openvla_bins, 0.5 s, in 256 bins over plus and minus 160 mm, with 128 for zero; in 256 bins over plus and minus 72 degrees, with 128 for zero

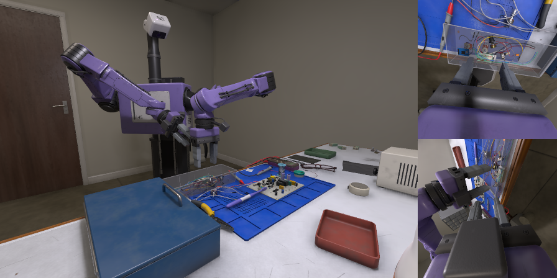R -81 2 748, 70 64 -33, -47 75 46, 30. L -12 81 684, 2 98 18, -81 12 -58, 59. Camera 294, -1 -98 -19

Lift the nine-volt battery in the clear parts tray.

128 128 128 128 128 128 81 129 134 129 128 128 128 160
